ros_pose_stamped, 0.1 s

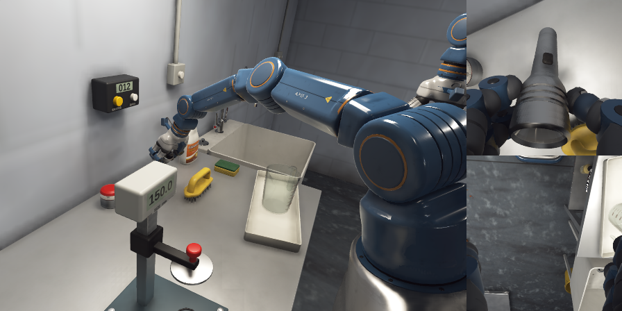R 443 63 428, 0 0 -100, 0 100 0, 115, tips 0 -72 116, 15 70 117, -15 70 117. L 366 776 141, 4 42 -91, 95 -31 -10, 34, tips 0 29 115, 16 -28 118, -16 -27 116. Camera -395 284 592, 86 29 -42, 38 -92 15
right_pose: {position: {x: 0.4434, y: 0.0625, z: 0.4281}, orientation: {x: 0.000, y: -1.000, z: 0.000, w: 0.000}}
right_gripper: {position: 0.1146}
right_thumb: {thumb_x: 0.0000, thumb_y: -0.0716, thumb_z: 0.1158}
right_index: {index_x: 0.0152, index_y: 0.0704, index_z: 0.1174}
right_middle: {middle_x: -0.0152, middle_y: 0.0704, middle_z: 0.1174}
left_pose: {position: {x: 0.3660, y: 0.7761, z: 0.1409}, orientation: {x: -0.796, y: -0.567, z: -0.139, w: 0.162}}
left_gripper: {position: 0.0342}
left_thumb: {thumb_x: 0.0000, thumb_y: 0.0292, thumb_z: 0.1154}
left_index: {index_x: 0.0161, index_y: -0.0280, index_z: 0.1176}
left_middle: {middle_x: -0.0157, middle_y: -0.0271, middle_z: 0.1161}

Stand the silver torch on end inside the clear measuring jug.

right_pose: {position: {x: 0.4433, y: 0.0624, z: 0.4282}, orientation: {x: 0.000, y: -1.000, z: 0.000, w: 0.000}}
left_pose: {position: {x: 0.3699, y: 0.7677, z: 0.1935}, orientation: {x: -0.803, y: -0.570, z: -0.108, w: 0.137}}
left_gripper: {position: 0.0194}
left_thumb: {thumb_x: 0.0000, thumb_y: 0.0218, thumb_z: 0.1133}
left_index: {index_x: 0.0141, index_y: -0.0197, index_z: 0.1143}
left_middle: {middle_x: -0.0137, middle_y: -0.0251, middle_z: 0.1161}
